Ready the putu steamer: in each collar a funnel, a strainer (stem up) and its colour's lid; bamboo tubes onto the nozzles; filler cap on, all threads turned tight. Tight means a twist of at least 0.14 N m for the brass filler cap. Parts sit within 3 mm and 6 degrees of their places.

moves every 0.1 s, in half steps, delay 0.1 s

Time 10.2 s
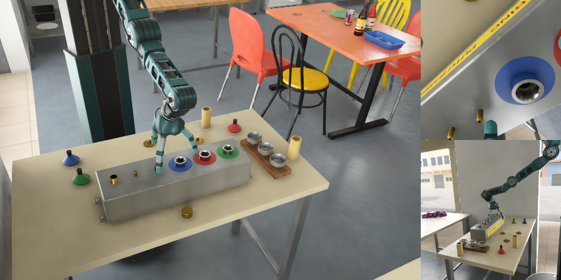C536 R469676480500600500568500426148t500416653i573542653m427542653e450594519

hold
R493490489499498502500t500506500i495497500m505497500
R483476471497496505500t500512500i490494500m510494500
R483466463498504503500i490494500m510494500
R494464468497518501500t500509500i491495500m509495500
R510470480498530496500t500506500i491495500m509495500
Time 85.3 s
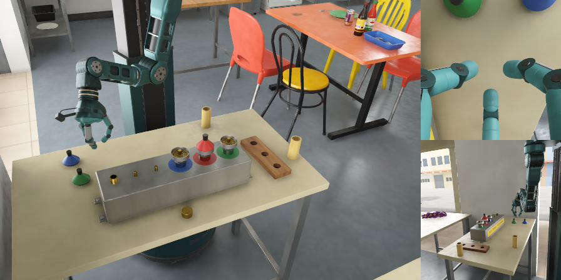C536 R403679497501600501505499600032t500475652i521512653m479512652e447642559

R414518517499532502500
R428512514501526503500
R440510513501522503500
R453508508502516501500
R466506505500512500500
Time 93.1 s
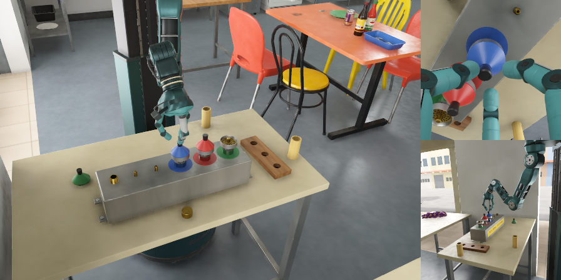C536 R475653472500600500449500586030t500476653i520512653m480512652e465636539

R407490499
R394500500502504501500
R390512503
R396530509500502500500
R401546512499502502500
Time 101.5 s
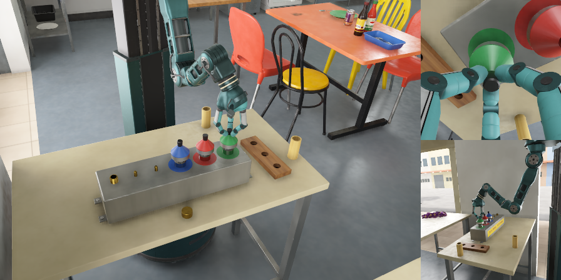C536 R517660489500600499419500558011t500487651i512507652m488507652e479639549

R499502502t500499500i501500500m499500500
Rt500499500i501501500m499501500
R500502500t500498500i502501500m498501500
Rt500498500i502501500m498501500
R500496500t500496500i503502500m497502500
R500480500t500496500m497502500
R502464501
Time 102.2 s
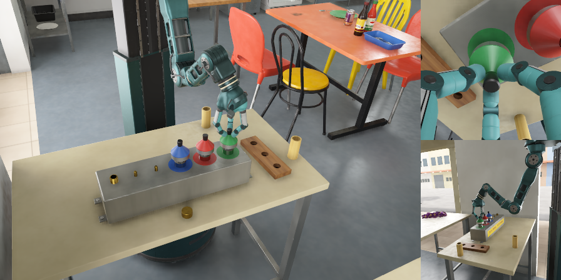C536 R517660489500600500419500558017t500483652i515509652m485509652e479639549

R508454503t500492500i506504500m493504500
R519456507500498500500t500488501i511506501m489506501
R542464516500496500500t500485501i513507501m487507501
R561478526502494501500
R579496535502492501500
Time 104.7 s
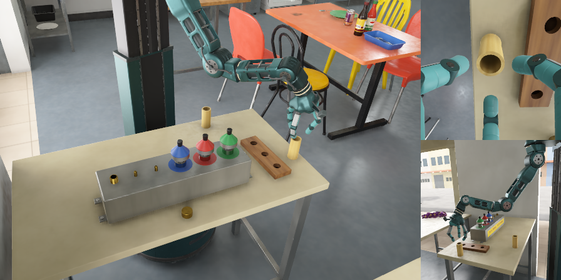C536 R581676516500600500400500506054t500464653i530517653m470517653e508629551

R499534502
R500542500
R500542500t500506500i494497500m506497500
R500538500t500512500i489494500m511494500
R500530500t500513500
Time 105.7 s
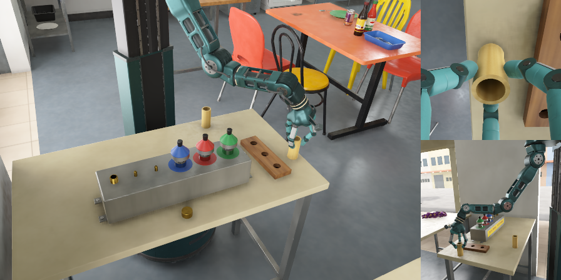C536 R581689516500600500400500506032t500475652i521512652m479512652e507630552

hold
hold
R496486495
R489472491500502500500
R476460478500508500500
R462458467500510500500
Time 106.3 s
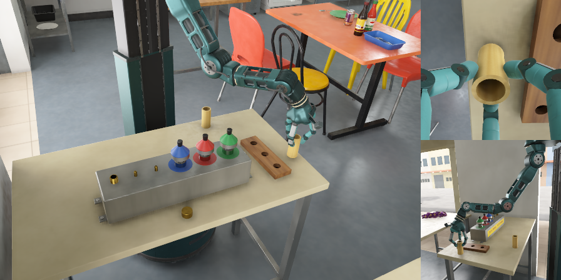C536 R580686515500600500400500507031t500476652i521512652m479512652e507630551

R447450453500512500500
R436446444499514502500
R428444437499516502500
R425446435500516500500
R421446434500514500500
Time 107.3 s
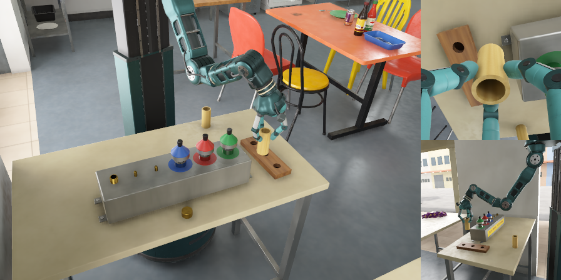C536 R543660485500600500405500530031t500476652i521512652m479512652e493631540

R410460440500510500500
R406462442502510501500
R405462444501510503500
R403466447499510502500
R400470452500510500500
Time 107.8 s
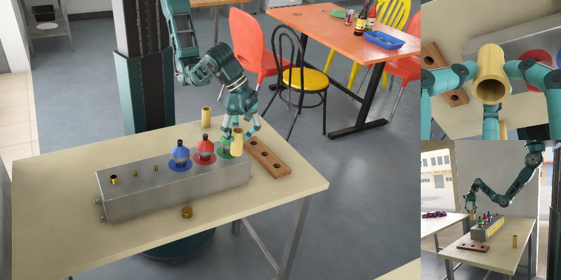C536 R520650470500600500408500539031t500476652i521512652m479512652e484628530

R397472457500510500500
R393474464500510500500
R391478470499510502500
R389484478501510503500
R389490485500510500500
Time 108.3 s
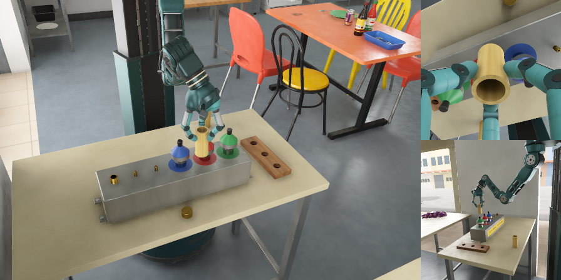C536 R492644460500600500412500547031t500476652i521512652m479512652e472625522

R389500497500512500500
R394512507500512500500
R408524516501510503500
R426534520501510503500
R451542519500508500500
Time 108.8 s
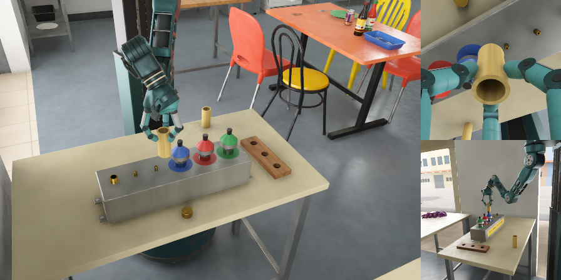C536 R466646461500600500417500555031t500476652i521512652m479512652e459626524

R470544514
R483540508500502500500
R493532503
R499518502
hold
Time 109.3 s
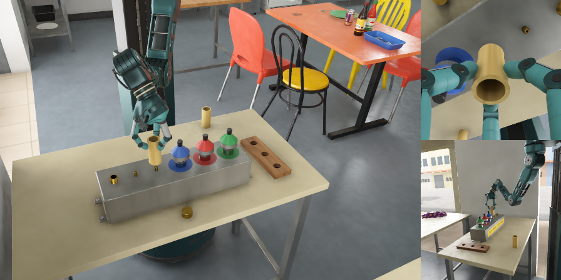C536 R460656464500600500418500558031t500476652i521512652m479512652e456631530

R500500500499500502500
hold
hold
R501506498
R503512499
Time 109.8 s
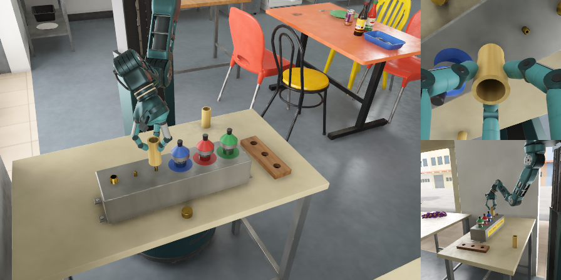C536 R460656464500600500418500558031t500476652i521512652m479512652e456631531

R503518499
R500518500
R500520500
R500520500
R500520500
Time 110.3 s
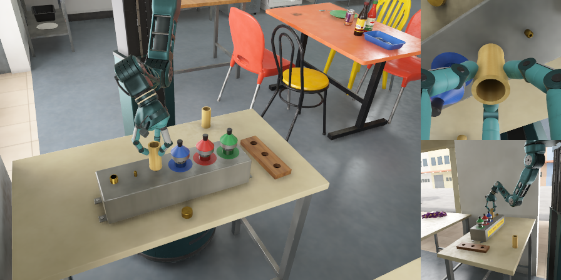C536 R460661464500600500419500558031t500476652i521512652m479512652e456632532

R500518500
R500514500
R500508500
R500504500
hold
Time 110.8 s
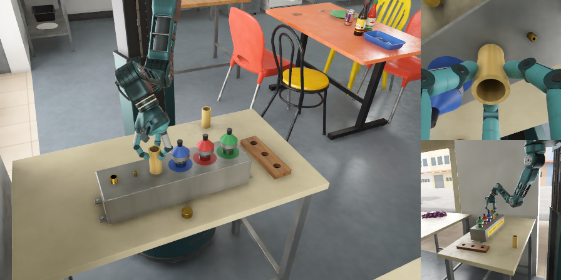C536 R460664464500600500418500558031t500476652i521512652m479512652e457633534

hold
Rt500508497i490494496m510494496
R502500501t500501500i499500500m501500500
Rt500499500i501500500m499500500
Rt500498500i501501500m499501500
Rt500498500i501501500m498501500
R500498500t500497500i502501500m498501500
R500482500t500495500i504503500m495503500
R501466498t500498500i502501500m498501500
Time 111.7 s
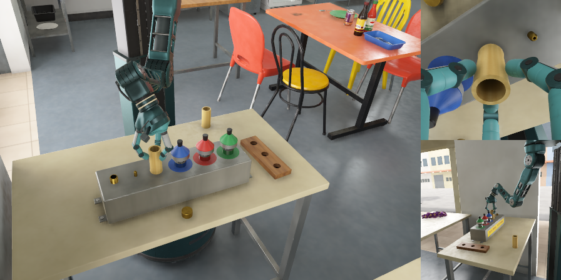C536 R460664464500600500418500558038t500473652i523514652m477514653e457633534

R501452498t500494500i506503500m494503500
R505448496
R516448486
R524452477t500498500
R524454477
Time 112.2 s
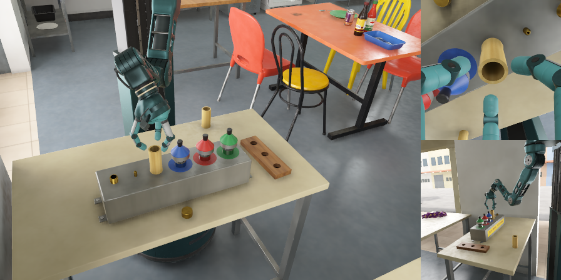C536 R462653463500600499418500558052t500466652i529517652m471517653e457630529

R518454483
R505458496
R490468508
R478486520
R476502523
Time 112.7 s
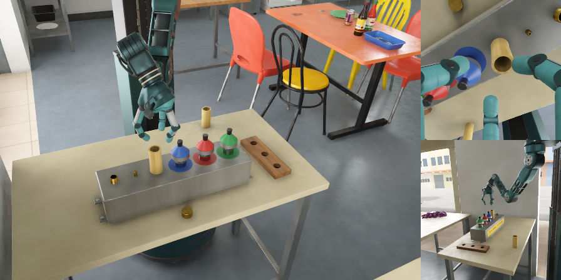C536 R464642460500600500418500558053t500465652i530517652m470517653e457625522

R481520519
R487528513
R494522506
hold
hold
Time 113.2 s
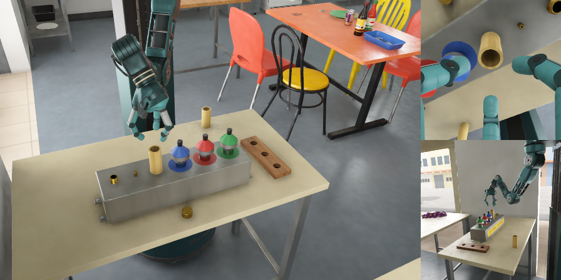C536 R460646464500600500418500558053t500465652i530517652m470517653e455628526

hold
B500500497
B499500487
B499500473
B499500458
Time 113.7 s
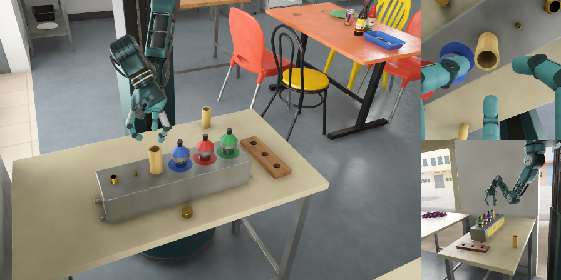C536 R458646464500600500420500560053t500465652i530517652m470517653e455628526

B498500446
R496500500 B498500435
B497500428
B497500422
B497500421
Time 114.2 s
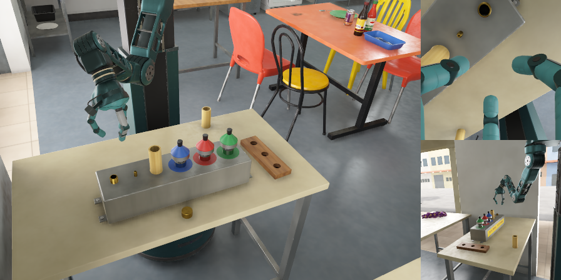C536 R429646466500600500434500575053t500465652i530517652m470517653e441628528

B498500421
B498500424
B497500430
B498500440
B498500451
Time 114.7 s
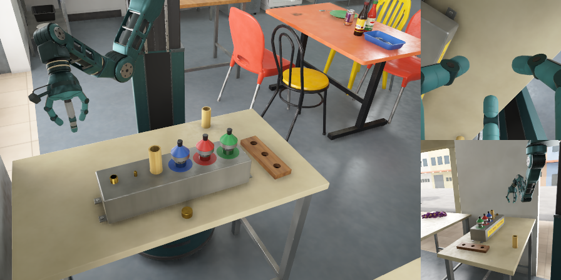C536 R395646478500600500456500590053t500465652i530517652m470517653e423628534

B499500463
R504500498 B499500478
hold
R504500498
hold
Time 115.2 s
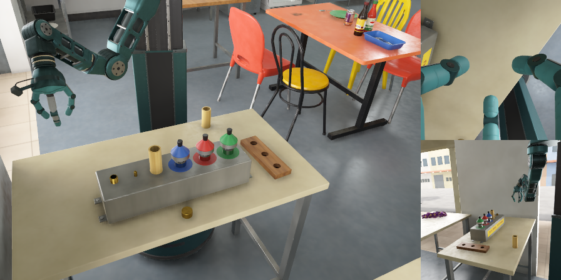C536 R385646484500600500465500594053t500465652i530517652m470517653e416628538

hold
hold
R509510505500496500500
R520520513500490500500
R535534519500482500500
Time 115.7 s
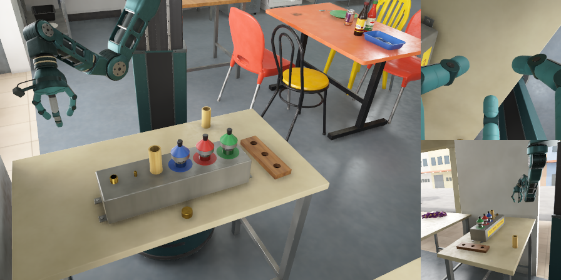C536 R386647484500600500463500593053t500465652i530517652m470517653e417628539

R545544523500476500500
R561558526501470498500
R574566529501466498500
R584570528500462500500
R591568528500460500500
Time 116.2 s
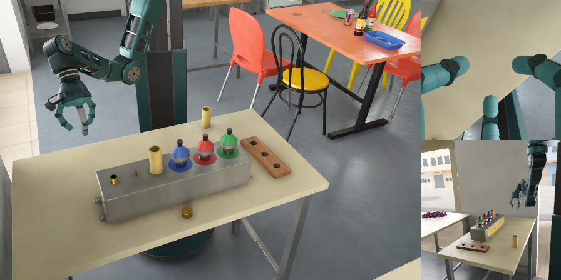C536 R401661491500600500442500581053t500465652i530517652m470517653e426636546

R596562527500460500500
R599556526500460500500
R601550527501462498500
R603544531501462498500
R606536535501460498500
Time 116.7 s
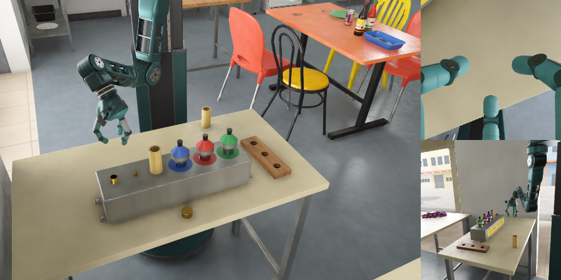C536 R426676498499600500417499556053t500465652i530517652m470517653e442643558

R605530539498460499500
R605524544498460499500
R603518547501460498500
R599510552501460498500
R596506554501460498500
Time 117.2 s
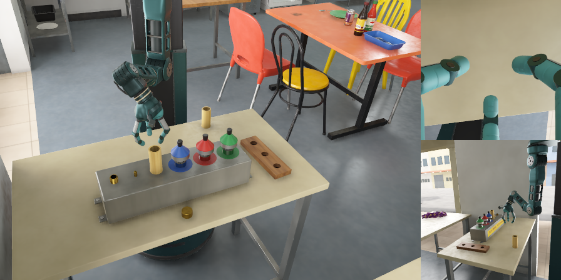C536 R455682510499600500402499520053t500465652i530517652m470517653e453646574

R591502559501460498500
R584498562501460498500
R578494567501460498500
R575492570501460498500
R568490573501460498500
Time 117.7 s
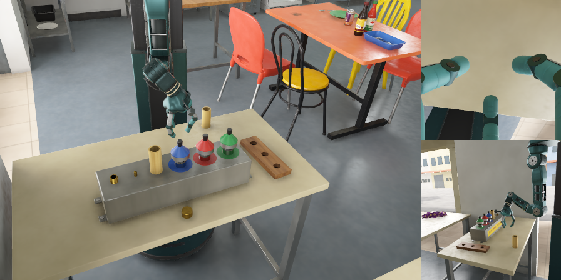C536 R475682524499600500401499488053t500465652i530517652m470517653e453645583

R564488572501460498500
R557486575501460498500
R553486575501460498500
R547486576501460498500
R543486576501462498500
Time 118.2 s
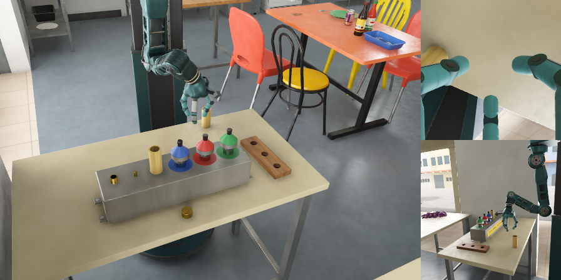C536 R490679543499600499412499453053t500465652i530517652m470517653e446644590

R536488571503466499500
R528490565503468499500
R521490553501472498500
R517492546501478498500
R511496535503484499500
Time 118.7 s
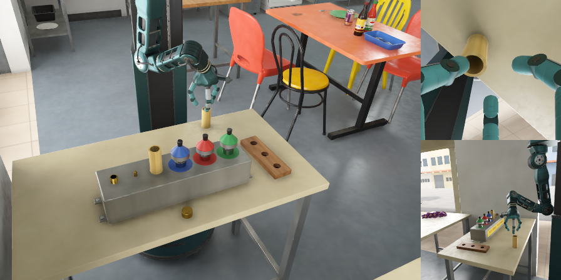C536 R497676560500600499429499430053t500465652i530517652m470517653e439644588

R508498526503488499500
R503500514
R502500504500498500500
R500500500
hold
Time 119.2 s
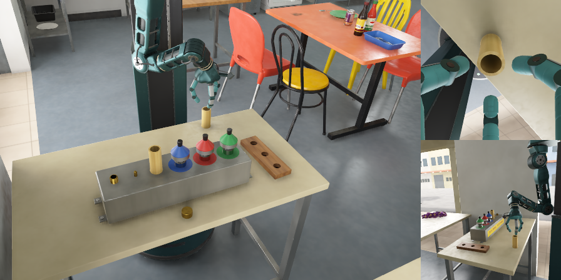C536 R499676564500600500434500425053t500465652i530517652m470517653e438644587

R500502500
R500514500
R500528500
R498540499
R498544499t500502500i498499500m503498500
R500542500t500508500i493496500m508496500
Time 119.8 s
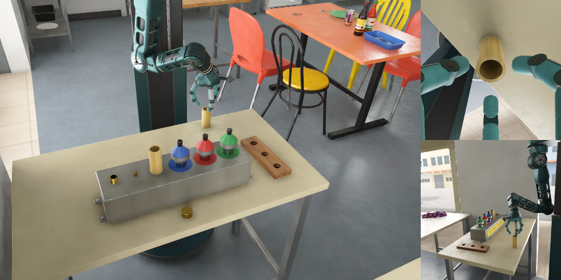C536 R499681564500600500434500425053t500465652i530517652m470517653e436643588

R500534500t500512500i490494500m511494500
R501526498t500509500i493496500m506496500
R500518500t500504499i494496498m507496498
R500510500t500509496i487493494m513492494
Rt500514493i480489489m520488489
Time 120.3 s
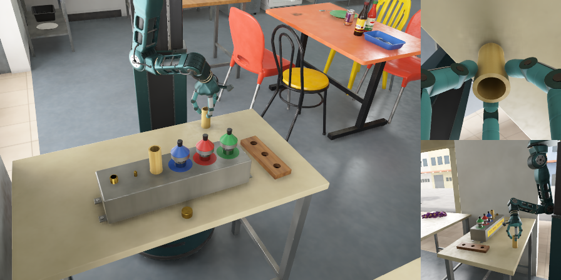C536 R499689564500600500434500425034t500475652i522513653m478513653e434643589

Rt500515493
Rt500514494m519489490
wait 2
R500490493500502500500
R498480485500506500500
R494478468501512498500
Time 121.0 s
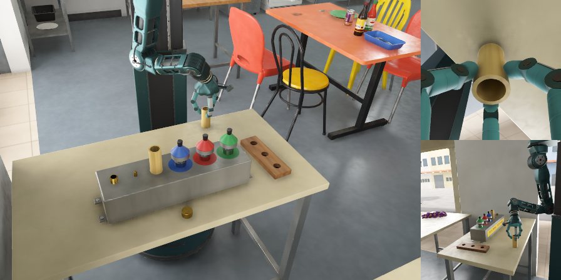C536 R498688563500600500433500426031t500476651i521512651m480512652e435643589

R490484451500518500500
R484486434500526500500
R480484422500532500500
R476482417500536500500
R473480415499540502500
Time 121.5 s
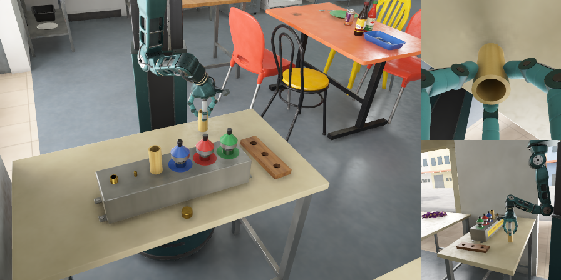C536 R495683548501600501419501442031t500476651i521512651m480512652e442644590

R469478417499542502500
R465478420499540502500
R462478425499540502500
R462478429499540502500
R460476431499540502500
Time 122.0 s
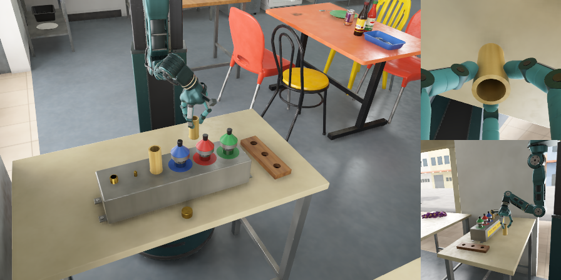C536 R486678528500600501403501474031t500476651i521512651m480512652e451645582

R459476433497540501500
R457474436497540501500
R455474439499542502500
R451472442500542500500
R449470442500540500500
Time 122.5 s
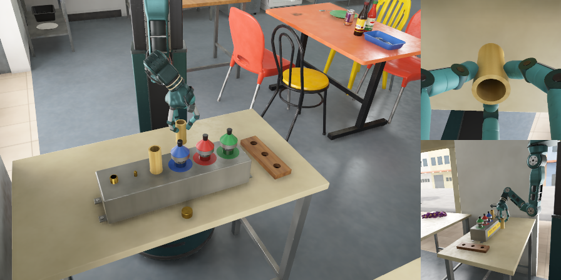C536 R475672511500600500401500510031t500476651i521512651m480512652e453646572

R446468443499540502500
R444468442499540502500
R441466440499540502500
R437464438500540500500
R433462433500540500500
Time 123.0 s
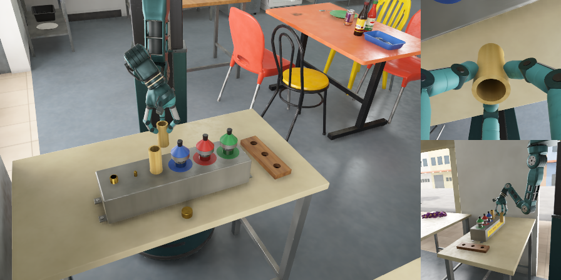C536 R461663496500600500410500544031t500476651i521512651m480512652e451644559

R429460425499536502500
R435464415499528502500
R447470406499518502500
R466482406500506500500
R485490411499496502500
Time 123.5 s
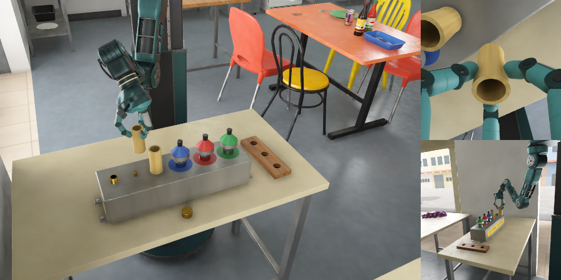C536 R445655475500600500424500565031t500476651i521512651m480512652e444638540

R500500425499490502500
R507504436497488501500
R509508451498490499500
R507508466498492499500
R503506483
